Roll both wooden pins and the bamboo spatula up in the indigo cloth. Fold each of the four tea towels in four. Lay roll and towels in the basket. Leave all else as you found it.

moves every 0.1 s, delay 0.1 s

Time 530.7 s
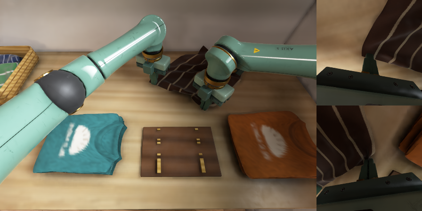C555 R541614327501600501562500421002e601543290 L498613357502600504588500453000e450561300 E500554

R500503500
L500503499
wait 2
L500504500
hold
L500503500
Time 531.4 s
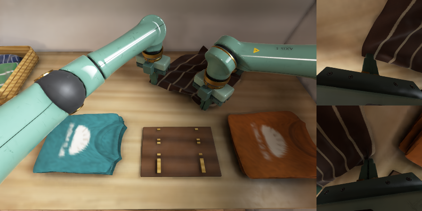C555 R541614327501600501562500421002e601543290 L498613357502600504588500453000e450561300 E500554

hold
hold
hold
hold
L500504500
hold
hold
L500503500
hold
hold
hold
L500504500
hold
hold
R500504500 L500503500
hold
R500503500
L500504500
hold
hold
L500503500
hold
hold
L500504500
hold
hold
L500503500
R500504500
hold
R501503500 L500504500
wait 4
R500504500 L500503500
hold
R500503500
L500504500
hold
hold
L500503499
hold
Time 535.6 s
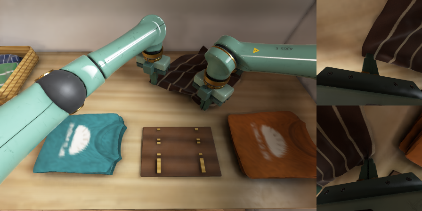C555 R541614327501600501562500421002e601543290 L498613357502600504588500453000e450561300 E500554

L500504500
hold
hold
hold
R500498501499499501500 L501498499499501500514
R499494501499498501500 L501493499499502500529
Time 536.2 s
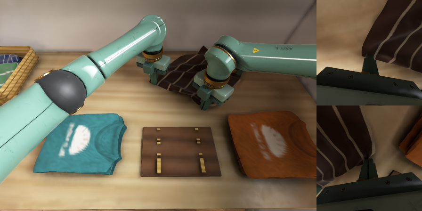C555 R541614327501600500562500422002e601543290 L498612357502600503588500453000e450561300 E500554

R497493502500497501500 L502493499500502500500
R496494502500497500500 L502496499500501500516
R496497503500497500500 L502498499500501500500
R496499503500497500500 L502500500500501500500
L502503500
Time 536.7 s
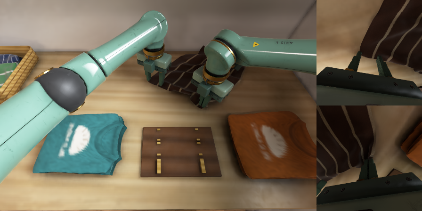C555 R539611328500600500566500425002e600541291 L499610357502600503587500451045e451560300 E500554

L501505499
L500504499
hold
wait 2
L500501499
L500503499
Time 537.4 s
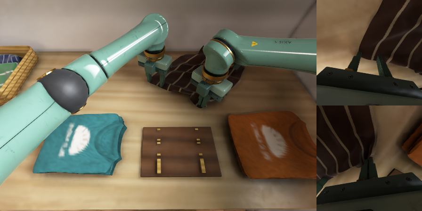C555 R539611328500600500567500426002e599541291 L500612357502600503587500450045e451560300 E500554

L500504500
L500505500
hold
hold
L499505500500500500490
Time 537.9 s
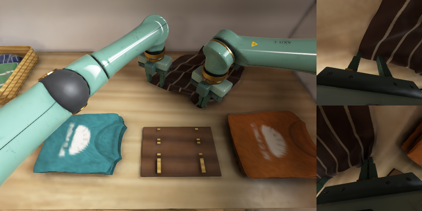C555 R539611328500600500567500426002e600541291 L500613357502600503587500450045e452560300 E500554

L499504499500500500490
hold
hold
L500504499500500500492
hold
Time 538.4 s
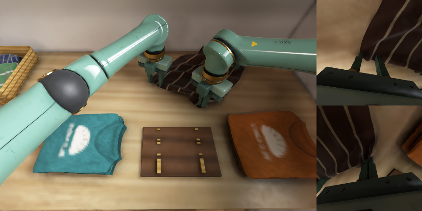C555 R539611328500600500567500426002e599541291 L500612357502600503587500450028e452560300 E500554

L499505500
hold
L499504499499500500492
hold
hold
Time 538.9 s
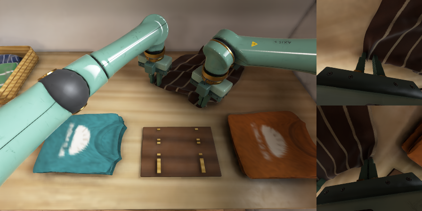C555 R539611328500600500567500426002e599541291 L500612357502600502587500450020e452560300 E500554

hold
L499504500500500500490
L499505499500500500490
hold
L500504499
L500504499500499500495
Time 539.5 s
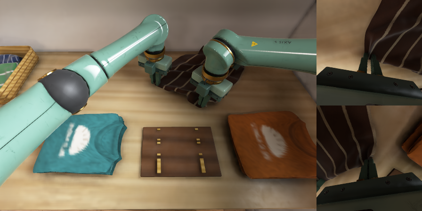C555 R539611328500600500567500426002e599541291 L500612357502600503586500450011e452560300 E500554

L499504499500499500495
L499504499500500500495
L500505499
hold
L500504499
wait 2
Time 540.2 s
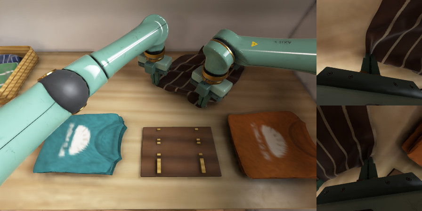C555 R539611328500600500567500426002e599541291 L500613357502600503587500450003e452560300 E500554

hold
hold
hold
L500505499
hold
L500504499
hold
hold
hold
L500505499
hold
L500504499
hold
hold
L500505499
hold
L500504499
hold
hold
hold
L500505499
hold
L500504499
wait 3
L500505499
hold
L500504499
hold
hold
L500505499
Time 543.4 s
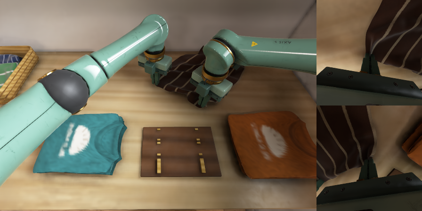C555 R539611328500600500567500426002e600541291 L500613357502600503587500450003e452561300 E500554

hold
L500504499
hold
hold
L500505499
hold
L500504499
hold
hold
L500505499
hold
L500504499
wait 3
L500505499
hold
hold
R496495502501496499500 L495495498500497499500
R492489503501493499500 L490486496501495499500
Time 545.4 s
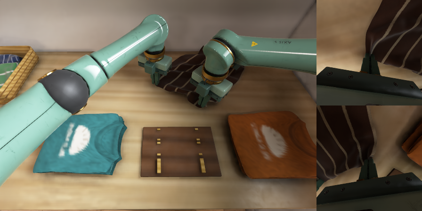C555 R539611328500600500568500426002e599541291 L499612357502600503587500451003e452560300 E500554

R490484502502492498500 L486479495502494499500
R491483501503491498500 L486477493503494499500
R491482501505490500500 L485477491504493498500
R491481501506489502500 L482477489506491496500
R491478501508488503500 L480476487507491495500
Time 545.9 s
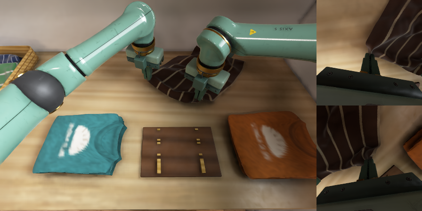C555 R533602330501600507579503439002e596536293 L492601353505599510592499462003e438562300 E500554

R491476501508488503500 L479476484507491496500
R492476501508488503500 L481477482506491496500
R492477501508488502500 L483477482506491495500
R493478501508490501500 L485478482506492496500
R493479500508493501500 L487478481505494497500
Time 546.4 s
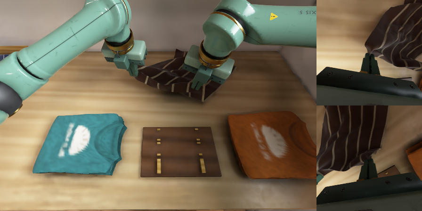C555 R529589331494597521591515460002e599529291 L481589345511596524597494477003e416561297 E500554

R493480498508494501500 L489479480505494497500
R493480497508494500500 L489479479505494497500
R493480496508494500500 L490479479505495497500
R493479496508493500500 L491479480505495497500
R495477495507493500500 L493477483505494497500
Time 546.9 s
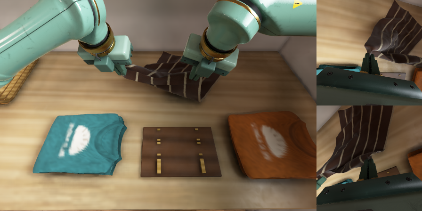C555 R525578330489593535595520475002e600523289 L475578334514592536599490487003e403555294 E500554

R496475495507494500500 L495474486505494497500e490484498
R496472494506496500500 L496471488504496498500
R497469494505498499500 L496469491503498499500
R498466493504499499500 L497465492503499500500
R498463493504499500500 L498462493503498499500
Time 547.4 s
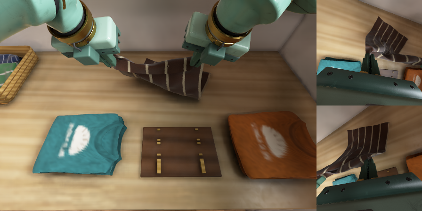C555 R523562327487588545596522485002e601515287 L472562327514589544599487494003e397544293 E500554

R499463493504499500500 L498462494504498499500e499472500
R499463493504499499500 L498463495503499500500e501475500
R499464494 L499464495502500500500
R499465495501500500500 L499465495
R499466495501501500500 L499466496501500500500
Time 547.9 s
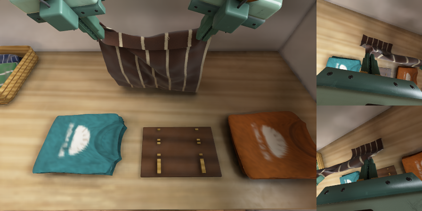C555 R522542323487585550597522488002e600504282 L471542324514586549599487495003e397528292 E500554

R499466496501501500500 L499465497502500500500
R499467496501500500500 L499466496e503477496
R500468495501500500500 L500467495501500500500e503479496
R500470495501500500500e498492496 L500470495e504479495
R500470493502500500500e496487493 L500470493501499500500
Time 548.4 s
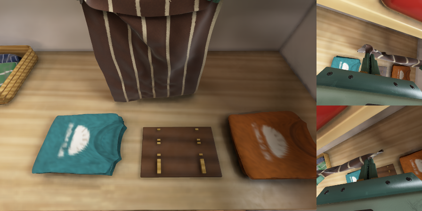C555 R522523321487585552597522488002e598495278 L470523322514585551599487495003e398514289 E500554

R500473490e496483489 L500472490
R500474486 L500473486501500500500
R500475481 L500475481
R500476477 L500476477
R500477472 L500477472e496473478
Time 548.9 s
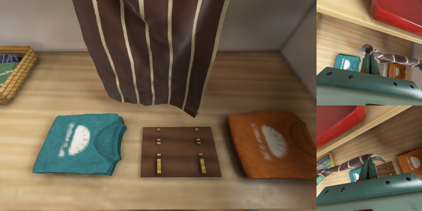C555 R522509313487584553597522488002e597488272 L470509314513584552599487495003e399501284 E500554

R500478469 L501478468
R501479466 L501478465
R501482467e498489488 L501481467
R500489479e498495495 L500489480
hold
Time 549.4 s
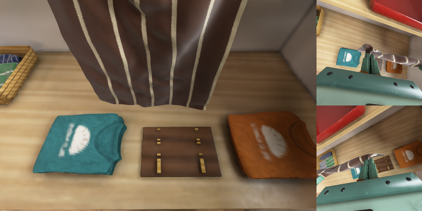C555 R522498297487584553597523488002e596481265 L470498297513584553599487495003e398487272 E500554

hold
hold
L500499498
hold
hold
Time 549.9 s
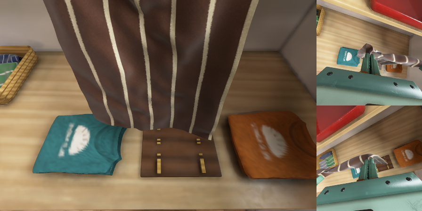C555 R521498296487584553597522488002e595480265 L470497297513584552599487495003e398486271 E500554

hold
hold
B499503500
B498507500
B496511500
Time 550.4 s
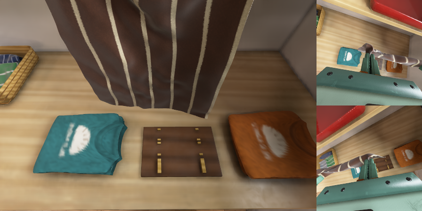C555 R521498296487584553597523488002e595480265 L470497297513584552599487495003e398486271 E500554

B495515500
B494519500
B493522500
B492525500
B491529500
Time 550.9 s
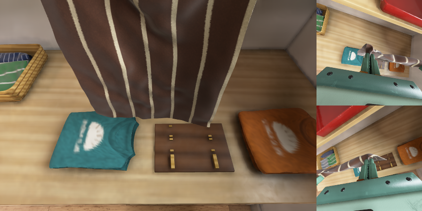C555 R521498296487584553597522488002e597480265 L470497297513584552599487496003e399486271 E500554

B490532500
B490534500
B488538500
B487541500
B487543500
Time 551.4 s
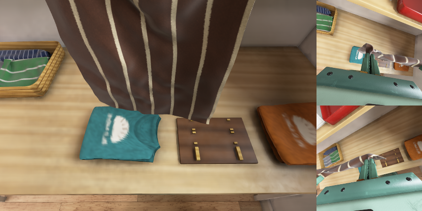C555 R521498296487584553597523488002e598480265 L470498297513584552599487496003e400486271 E500554

B486545500
B485547500
B485548500
B484551500
B484551500
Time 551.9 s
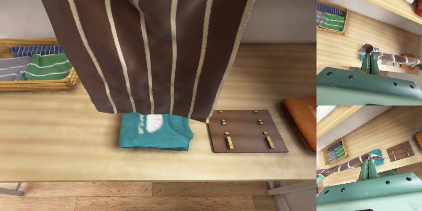C555 R521498296487584553597522488002e598480265 L470497297513584552599487495003e401486272 E500554

B484552500
B484553500
B483554499
B483553500
B483553500
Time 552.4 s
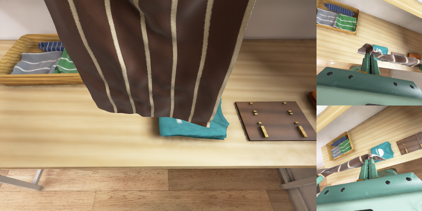C555 R521498296487584553597522488002e599480265 L470498297513584552599487495003e401486272 E500554

B484552500
B484552500
B484551500
B485550500
B485548500
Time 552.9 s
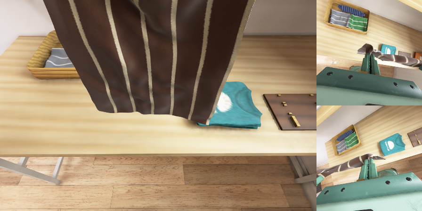C555 R521498296487584553597522488002e598480265 L470498297513584552599487495003e401486272 E500554

B485547500
B486544500
B487542500
B488540500
B489537500
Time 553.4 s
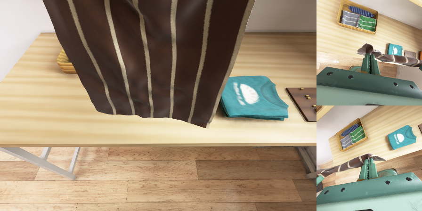C555 R521498296487584553597522488002e598480265 L470497297513584552599487495003e400486272 E500554

B489534500
B490531500
B491528500
B492524500
B494521500
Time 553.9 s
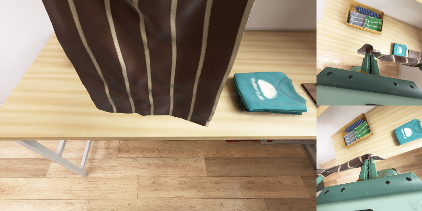C555 R521498296487584553597522488002e597480265 L470497297513584552599487495003e399486271 E500554

B495517500
B496514500
B497510500
B498506500
hold
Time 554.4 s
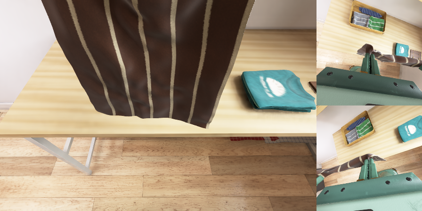C555 R521498296487584553597522488002e596480265 L470498297514584552599487495003e399486271 E500554

hold
hold
hold
R505507493 L504507493
R510515487 L509516487
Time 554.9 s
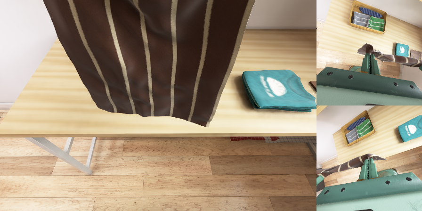C555 R522498296487584553597522488002e596480265 L470498296513584552599487496003e398486271 E500554

R512519486 L511519486
R510520488 L509520487
R507521491 L505522490
R504522493 L503523494500501499500
R502525496499500499500 L502525497e497513511
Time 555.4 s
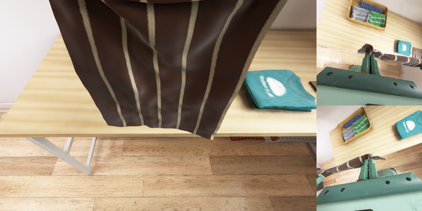C555 R527510290487584553597523488002e602485265 L474510290513584553599487495003e398487272 E500554

R501528498 L501527498499500500500e499513512
R500530499498500500500 L500530498498500500500
R500530498 L500531498498500500500
R500529498498500500500 L500529498498500500500
R500526500498500500500 L500526500
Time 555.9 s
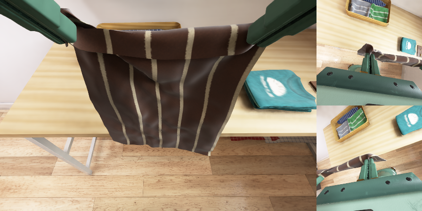C555 R527526288487585551597522488002e604491270 L474526289514585551599487495003e397494277 E500554

R500523507 L500522508499500500500
R500519516 L500519516e498521514
R500515525 L500516524e499524515
R500511530 L499511530e499524513
R500506530 L499506531
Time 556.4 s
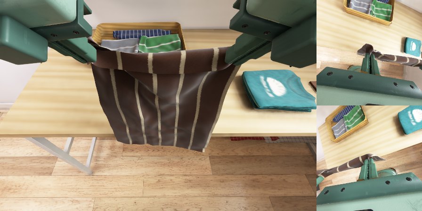C555 R527537297487586550597522487002e606498274 L474537298514586549599487495003e397503284 E500554

R500501529 L499502529
R500499529 L499500529
R500499530 L500500530
R499500530 L500500530
R499500529500500500500 L499500529e506516509
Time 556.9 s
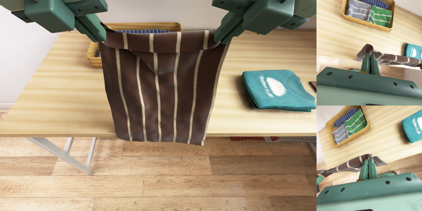C555 R527539314488586550597522487002e606503277 L475539315514586549599487495003e397513289 E500554

R500499528 L499500529500500500500
R500499529499500500500 L500500529
R500500528 L500499528499500500500
R500500528 L499500528
R500500527499500501500 L500501527499500500500
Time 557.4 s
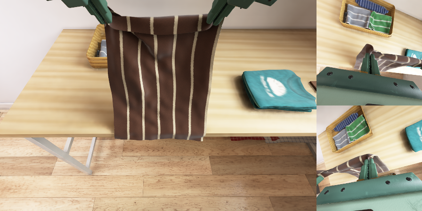C555 R528539330488587548597521487002e602505281 L475538331514587548599487495003e400519293 E500554

R499501526 L500502526499500500500
R500505525498500500500 L500505526499500500500
R499510524497499500500 L500510525498500500500e511515508
R499517524497499500500 L499517524497500500500e511519508
R500523524498500500500 L500523523497500500500
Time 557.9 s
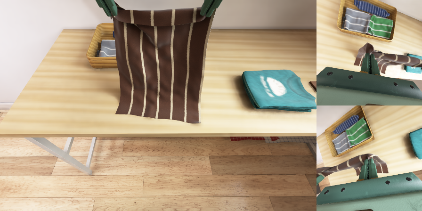C555 R528543345487589544597521486002e598507286 L475543346514589544599487495003e406525297 E500554

R500527523498500500500 L500527522497500500500
R500528521497500500500 L500528521497500500500
R500526520497500500500 L500527520498500500500
R500524518498500500500 L500524518498500500500
R500521516498500500500 L500521516497500499500
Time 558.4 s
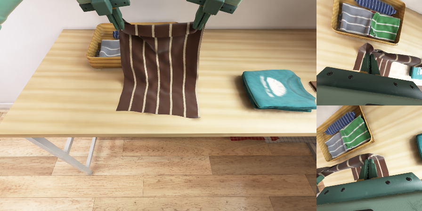C555 R528558358487592538597520485002e592515292 L475558359514592538599487496003e412536300 E500554

R500518515497499500500 L500518515497500500500
R500516514497500500500 L500516514497500500500
R500514512497500500500 L500514511498501500500
R500508507 L500508506499500500500
hold
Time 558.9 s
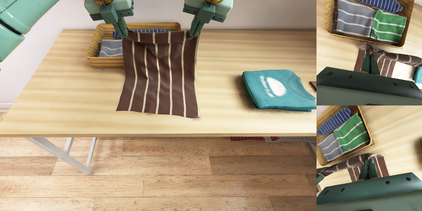C555 R528568366487594532597519485002e586521296 L475567367514594532599487496003e417541301 E500554

hold
hold
hold
hold
hold
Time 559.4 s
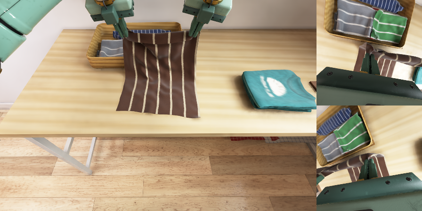C555 R528568366487594532597519485002e586521296 L475567367514594532599487497003e418541302 E500554

R499498499
hold
hold
hold
R501511492497499500500 L501510494497501500500
R502523485495498499500 L501522488494501500500
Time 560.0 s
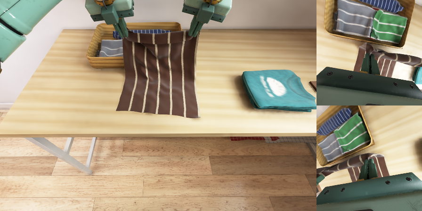C555 R528567366487594533597519485002e586521296 L475567367514594532599487497003e418541302 E500554

R502526483494498498500 L501525486493500501500
R501523483493497498500 L501522485494500501500
R502521482494498498500 L501521484495501501500
R502520482495499499500 L502520484495502501500
R501518482496499499500 L502518484495502502500
